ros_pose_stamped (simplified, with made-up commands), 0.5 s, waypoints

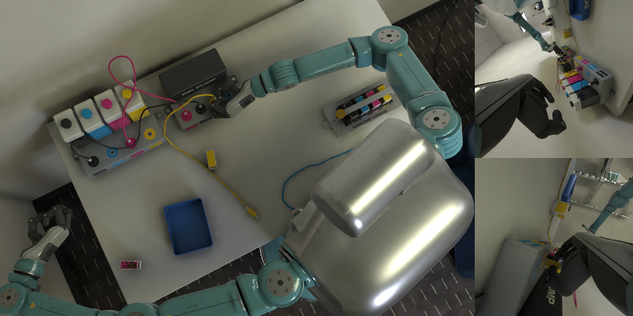R 550 34 64, 80 38 -46, -41 91 4, 1, tips 17 35 106, 18 57 107, 6 45 63. L 566 534 224, 88 -27 -40, 26 96 -9, 11, tips 18 -29 106, 17 -65 108, 7 -44 74. Base. Camera 184 260 1407, 14 -12 -98, -67 -74 0
right_pose: {position: {x: 0.5495, y: 0.0345, z: 0.0638}, orientation: {x: -0.170, y: 0.837, z: 0.126, w: 0.505}}
right_gripper: {position: 0.0009}
right_thumb: {thumb_x: 0.0167, thumb_y: 0.0353, thumb_z: 0.1055}
right_index: {index_x: 0.0184, index_y: 0.0575, index_z: 0.1075}
right_middle: {middle_x: 0.0064, middle_y: 0.0450, middle_z: 0.0629}
left_pose: {position: {x: 0.5662, y: 0.5336, z: 0.2239}, orientation: {x: 0.083, y: 0.831, z: -0.109, w: 0.538}}
left_gripper: {position: 0.0105}
left_thumb: {thumb_x: 0.0176, thumb_y: -0.0288, thumb_z: 0.1062}
left_index: {index_x: 0.0174, index_y: -0.0650, index_z: 0.1080}
left_middle: {middle_x: 0.0065, middle_y: -0.0436, middle_z: 0.0741}
base: {forward: 0.0000, left: 0.0000, turn_left: 0.000}

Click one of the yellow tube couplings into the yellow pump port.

right_pose: {position: {x: 0.5493, y: 0.0308, z: 0.0407}, orientation: {x: -0.169, y: 0.841, z: 0.130, w: 0.497}}
right_gripper: {position: 0.0000}
right_thumb: {thumb_x: 0.0210, thumb_y: 0.0604, thumb_z: 0.0884}
right_index: {index_x: 0.0244, index_y: 0.0325, index_z: 0.0895}
right_middle: {middle_x: 0.0064, middle_y: 0.0450, middle_z: 0.0630}
left_pose: {position: {x: 0.5673, y: 0.5337, z: 0.2232}, orientation: {x: 0.083, y: 0.832, z: -0.109, w: 0.538}}
left_thumb: {thumb_x: 0.0169, thumb_y: -0.0283, thumb_z: 0.1060}
left_index: {index_x: 0.0176, index_y: -0.0650, index_z: 0.1072}
left_middle: {middle_x: 0.0065, middle_y: -0.0440, middle_z: 0.0743}
